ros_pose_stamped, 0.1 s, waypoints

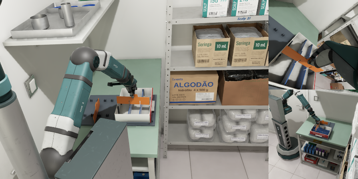R 88 -671 146, -5 -8 -100, 9 -99 8, 0, tips 17 40 124, 19 52 125, 6 45 63. Base. Camera -416 407 920, 35 -77 -53, -93 -37 -8
pose: {position: {x: 0.0883, y: -0.6711, z: 0.1459}, orientation: {x: 0.998, y: 0.046, z: -0.028, w: 0.040}}
gripper: {position: 0.0000}
thumb: {thumb_x: 0.0170, thumb_y: 0.0397, thumb_z: 0.1244}
index: {index_x: 0.0187, index_y: 0.0521, index_z: 0.1254}
middle: {middle_x: 0.0061, middle_y: 0.0447, middle_z: 0.0627}
base: {forward: 0.0000, left: 0.0000, turn_left: 0.000}

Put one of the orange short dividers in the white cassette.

pose: {position: {x: 0.0866, y: -0.6711, z: 0.1470}, orientation: {x: 0.998, y: 0.045, z: -0.030, w: 0.040}}
thumb: {thumb_x: 0.0202, thumb_y: 0.0521, thumb_z: 0.1202}
index: {index_x: 0.0194, index_y: 0.0389, index_z: 0.1205}
middle: {middle_x: 0.0061, middle_y: 0.0447, middle_z: 0.0635}
